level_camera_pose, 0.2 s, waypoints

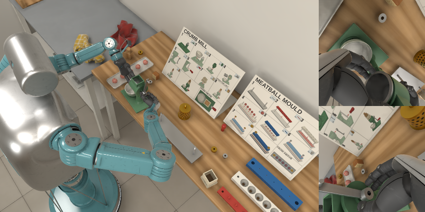R -59 1151 851, -56 3 83, 61 70 38, 32, tips 15 23 124, 24 70 126, 7 70 125. L -119 1149 941, 55 1 -84, -2 -100 -3, 61, tips 15 -9 124, 24 -85 125, 6 -85 125. Base. Camera 2150, 1 83 56, 100 -1 0
R485788463444503583561570538032t500500500i500500500m500500500 L470787485555501416498400497061t500500500i500500500m500500500 B500500500

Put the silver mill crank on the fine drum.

R487787460444503583561570538037t500498500i500503500m500503500 L470787485555501416498400497046t501483499i499508500m500508499
